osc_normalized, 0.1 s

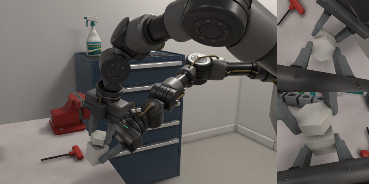R 631 321 69, 55 73 -40, 83 -48 27, 43. L 617 333 132, 26 -8 -96, -95 13 -27, 43. Camera 298 928 435, 32 -91 -26, -94 -33 0

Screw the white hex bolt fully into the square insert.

[0.000, 0.000, 0.000, 0.000, 0.000, 0.000, 0.39, 0.000, 0.000, 0.000, 0.000, 0.000, 0.000, -0.04]
